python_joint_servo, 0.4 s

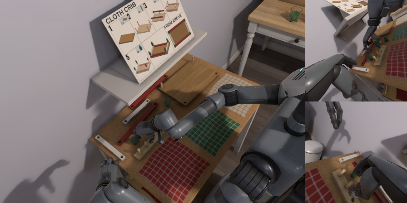R joints 72 -2 -64 77 32 -76 59, 539 273 92, 4 2 -100, 88 48 5, 42, tips 17 17 123, 26 76 124, 6 76 125, -13 40 66. L joints 8 43 41 106 80 -99 -35, 483 488 147, 20 -16 -97, -78 57 -26, 96, tips 17 13 122, 29 -106 123, 6 -107 125, -18 -107 121. Torso joints 555. Base. Camera 65 584 1058, 49 -41 -77, -72 -69 -9
right.servo_j([1.263, -0.029, -1.115, 1.338, 0.554, -1.333, 1.029])
right.gripper.move(0.042)
right.move_thumb(0.017, 0.017, 0.123)
right.move_index(0.026, 0.076, 0.124)
right.move_middle(0.006, 0.076, 0.125)
right.move_ring(-0.013, 0.040, 0.066)
left.servo_j([0.144, 0.748, 0.714, 1.853, 1.396, -1.729, -0.617])
left.gripper.move(0.096)
left.move_thumb(0.017, 0.013, 0.122)
left.move_index(0.029, -0.106, 0.123)
left.move_middle(0.006, -0.107, 0.125)
left.move_ring(-0.018, -0.107, 0.121)
torso.move(0.555)
base.move(0.000, 0.000, 0.000)

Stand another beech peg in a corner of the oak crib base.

right.servo_j([1.249, -0.034, -1.131, 1.325, 0.537, -1.310, 1.035])
right.move_middle(0.006, 0.076, 0.124)
right.move_ring(-0.013, 0.040, 0.067)
